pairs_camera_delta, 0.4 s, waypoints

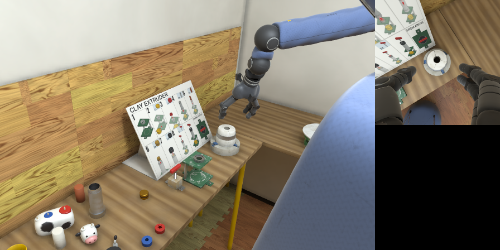R 201 -48 1226, -20 64 74, 93 -12 35, 99, tips 0 -62 177, 15 60 178, -15 60 178. Camera 721, 4 -88 -47

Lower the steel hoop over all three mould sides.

position x=+5 y=+6 z=-12 rotation rx=+3.6 ry=-0.9 rz=+2.0 grip=+1 thumb thumb_x=+0 thumb_y=-1 thumb_z=+0 index index_x=+0 index_y=+0 index_z=+0 middle middle_x=+0 middle_y=+0 middle_z=+0
